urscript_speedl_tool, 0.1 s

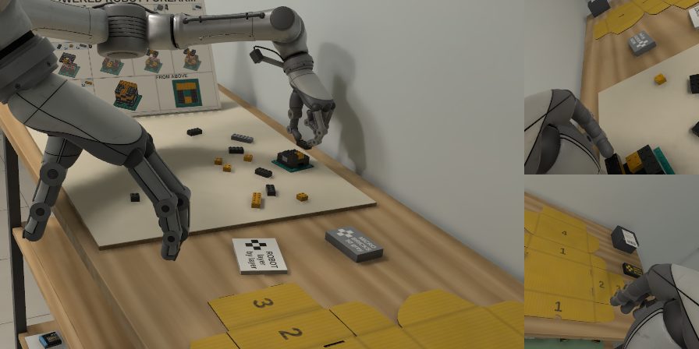R -117 318 599, 0 100 0, 100 0 -2, 104, tips 9 -10 133, 25 112 135, 7 113 135, -11 113 131. L 131 539 1460, -4 100 -6, -64 2 76, 13, tips 16 -31 123, 18 -71 124, 7 -48 68, -11 -47 61. Base. Camera 598, 3 39 92, 100 -8 0

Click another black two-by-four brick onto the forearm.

speedl(in_tool([0.000, 0.000, 0.000, 0.00, 0.00, 0.00]), a=5) # right
rq_move(0) # right
set_thumb([0.000, 0.000, 0.000]) # right
set_index([0.000, 0.000, 0.000]) # right
set_middle([0.000, 0.000, 0.000]) # right
set_ring([0.000, 0.000, 0.000]) # right
speedl(in_tool([0.004, 0.004, 0.022, 0.04, 0.00, 0.00]), a=5) # left
rq_move(255) # left
set_thumb([0.000, 0.000, 0.000]) # left
set_index([0.000, 0.000, 0.000]) # left
set_middle([0.000, 0.000, 0.000]) # left
set_ring([0.000, 0.000, 0.000]) # left
set_base([0.000, 0.000, 0.00])
